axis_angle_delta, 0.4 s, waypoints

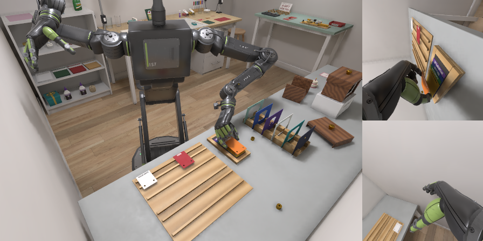R 351 -366 409, 61 47 -64, 56 -83 -7, 96, tips 15 -12 123, 21 106 124, 4 106 125, -13 107 122, -28 104 102. L 462 245 42, 68 35 -65, -46 89 0, 36, tips 15 -12 124, 15 -82 126, 6 -43 71, -10 -40 63, -21 -39 57. Base. Camera 1058 -84 683, -76 14 -63, 18 98 1

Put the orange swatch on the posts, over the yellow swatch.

right position: 0.1 -0.1 -0.1; rotation: -0.55 0.36 -0.75 1.0
left position: 0.2 0.0 0.0; rotation: 0.52 -0.43 0.74 0.1; gripper: 3.2; thumb: 0.0 -0.2 0.0; index: 0.0 0.3 0.0; middle: 0.0 0.0 0.0; ring: 0.0 0.0 0.0; little: 0.0 0.0 0.0
base: 0.0 0.0 0.0
